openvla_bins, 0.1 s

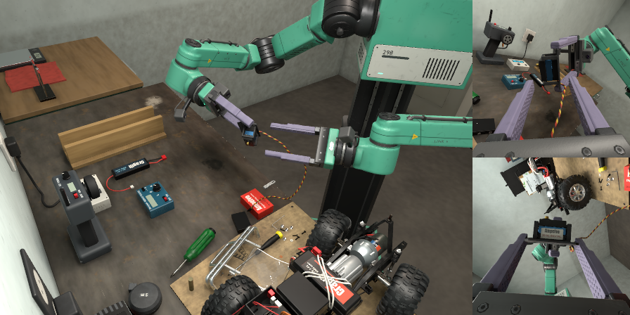R 32 -66 811, 73 60 -32, 18 29 94, 73. L 83 -39 804, -96 -16 23, 22 -95 25, 54. Camera 699, 2 -77 -64

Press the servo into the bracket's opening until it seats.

128 128 128 128 128 128 201 125 128 129 128 128 128 172
